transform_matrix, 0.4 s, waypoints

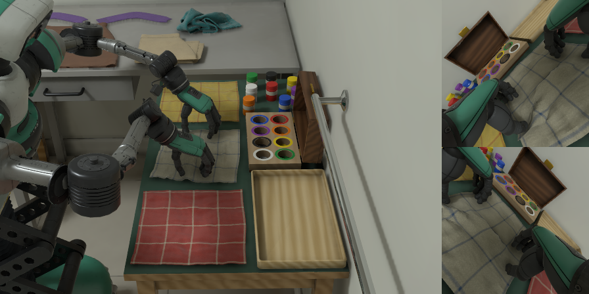R 524 52 16, 2 0 -100, 97 23 2, 39, tips 14 18 124, 21 72 126, 4 72 126, -12 72 122, -27 75 109. L 536 231 16, -1 -1 -100, -96 29 1, 56, tips 16 -9 125, 22 -79 126, 4 -80 125, -12 -80 122, -28 -82 109. Base. Camera 614 -1098 898, -1 82 -58, 100 0 -2
right matrix: -0.230 0.973 0.024 0.524 0.973 0.230 0.001 0.052 -0.005 0.024 -1.000 0.016; gripper: 0.039; thumb: 0.014 0.018 0.124; index: 0.021 0.072 0.126; middle: 0.004 0.072 0.126; ring: -0.012 0.072 0.122; little: -0.027 0.075 0.109
left matrix: -0.288 -0.958 -0.010 0.536 -0.958 0.288 -0.011 0.231 0.014 0.007 -1.000 0.016; gripper: 0.056; thumb: 0.016 -0.009 0.125; index: 0.022 -0.079 0.126; middle: 0.004 -0.080 0.125; ring: -0.012 -0.080 0.122; little: -0.028 -0.082 0.109
base: 0.000 0.000 0.000

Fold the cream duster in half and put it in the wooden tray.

right matrix: -0.230 0.973 -0.019 0.524 0.973 0.230 -0.010 0.052 -0.005 -0.020 -1.000 0.014; gripper: 0.037; thumb: 0.015 0.021 0.124; ring: -0.012 0.073 0.122
left matrix: -0.288 -0.958 -0.014 0.536 -0.958 0.288 -0.008 0.231 0.011 0.011 -1.000 0.013; gripper: 0.000; thumb: 0.018 -0.052 0.114; index: 0.021 -0.057 0.121; middle: 0.004 -0.066 0.123; ring: -0.012 -0.071 0.122; little: -0.028 -0.073 0.109
